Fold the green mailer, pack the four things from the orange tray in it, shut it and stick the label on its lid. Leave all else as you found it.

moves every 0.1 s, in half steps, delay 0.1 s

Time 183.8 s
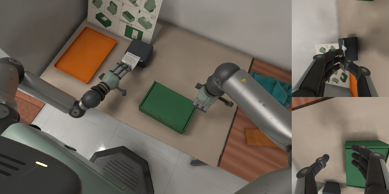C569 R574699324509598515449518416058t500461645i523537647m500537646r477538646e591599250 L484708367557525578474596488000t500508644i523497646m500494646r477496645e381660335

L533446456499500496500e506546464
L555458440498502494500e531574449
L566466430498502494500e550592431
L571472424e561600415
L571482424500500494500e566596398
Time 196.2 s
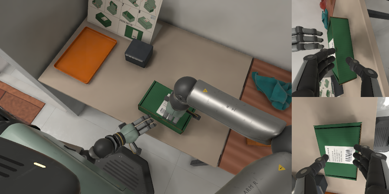C569 R545702311509598515449518416064t500459645i523542647m500541647r477541646e586601259 L511718301578537550465593487029t500524645i523477647m500478646r477476647e385693282

R590470443t500496500i500501500m500502500r500503500 L431480539502500499500t500503500i500498500m500497500r500498500
R589470441499500498500t500496500i500503500m500503500r500503500 L431480537t500505500i500495500m500495500r500496500
R585468440i500502500 L430478536t500502500i500498500m500498500r500498500
R583466441t500495500i500504500m500504500r500504500 L430480536t500505500i500495500m500495500r500495500
R570474452e517492416 L442484529t500507500i500493500m500493500r500493500
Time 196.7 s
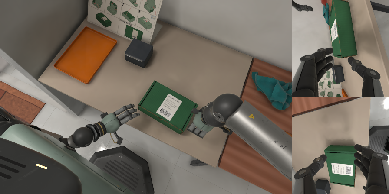C569 R568694295509598516450518416073t500454645i523545647m500545647r477545647e598597231 L492712311578537550465593487039t500529645i523472647m500472646r477472647e366680294

R534488475 L473492514
L491498505
Rm500501500
hold
hold
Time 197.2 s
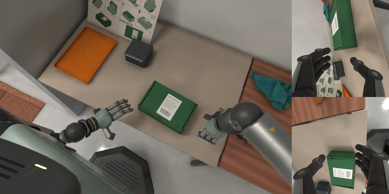C569 R575691291509598515449518416078t500451645i523547647m500547647r477547647e601596219 L486711315578537551465593487052t500535645i523466647m500466646r477466647e359672299

hold
L498500494
L496500495
hold
hold
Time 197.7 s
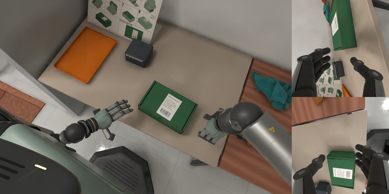C569 R575691291509598515449518416079t500451645i523547647m500547647r477547647e601596220 L486711314578536551465593487052t500535645i523466647m500466646r477466647e359672298

hold
hold
hold
hold
hold
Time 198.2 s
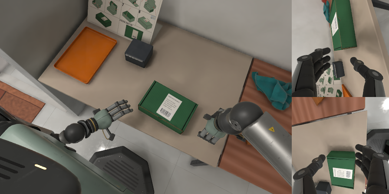C569 R575691291509598515449518416079t500451645i523547647m500547647r477547647e601596220 L486711314578536551465593487052t500535645i523466647m500466646r477466647e359672298

hold
hold
hold
hold
hold
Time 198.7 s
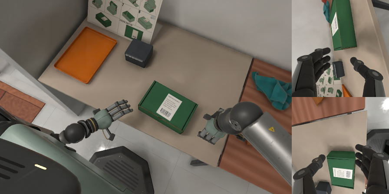C569 R575691291509598515449518416079t500451645i523547647m500547647r477547647e601596220 L486711314578536551465593487052t500535645i523466647m500466646r477466647e359672298

done
